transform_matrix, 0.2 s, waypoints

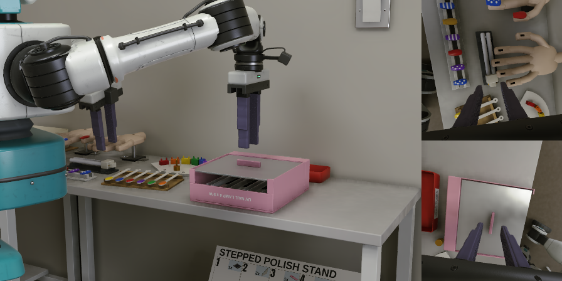R 563 -169 135, 0 1 -100, -93 -36 0, 40. L 426 245 91, 19 18 -96, 91 35 24, 41. Base. Camera -419 -1202 416, 63 75 -19, 77 -64 -1
right matrix: 0.355 -0.935 0.001 0.563 -0.935 -0.355 0.006 -0.169 -0.005 -0.003 -1.000 0.135; gripper: 0.040
left matrix: -0.378 0.906 0.189 0.426 0.920 0.345 0.184 0.245 0.101 0.243 -0.965 0.091; gripper: 0.041
base: 0.000 0.000 0.000

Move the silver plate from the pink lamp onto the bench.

right matrix: 0.355 -0.935 0.001 0.563 -0.935 -0.355 0.006 -0.169 -0.005 -0.002 -1.000 0.135
left matrix: -0.378 0.905 0.195 0.428 0.921 0.345 0.184 0.246 0.099 0.249 -0.963 0.082
